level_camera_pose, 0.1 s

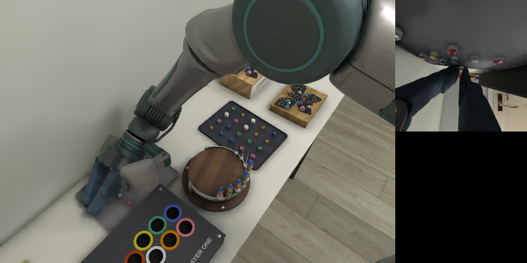R -222 538 227, -54 51 -67, 71 -15 -69, 6. Base. Camera 565, 0 78 63, 100 0 0
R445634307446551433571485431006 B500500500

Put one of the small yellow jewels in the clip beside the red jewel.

R445632307446551433571485431004
